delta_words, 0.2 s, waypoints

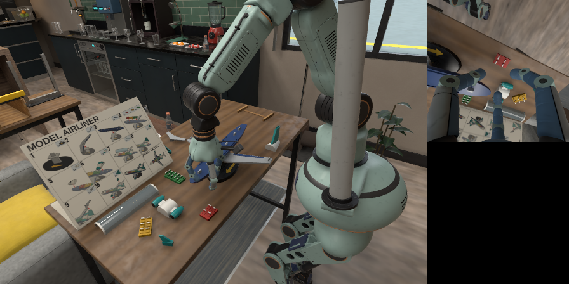R -41 491 564, 0 100 1, -67 1 -75, 50, tips 0 -33 147, 28 17 147, -29 17 147. Base. Camera 631, -3 54 84, 100 5 0

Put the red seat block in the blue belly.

R left 2 down 41 near 9 ccw 3 open 1t500500500i501501500m500500500
